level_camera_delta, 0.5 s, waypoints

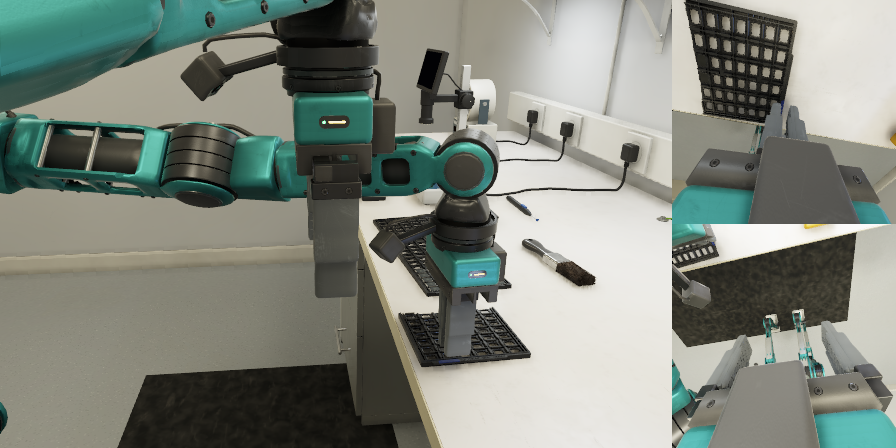R -6 164 374, 0 100 0, 9 0 -100, 94. L 134 339 511, 2 100 0, 13 0 -99, 10. Camera 376, 0 36 93, 100 0 0

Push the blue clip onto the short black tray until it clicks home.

R500500500 L482448510500500500547
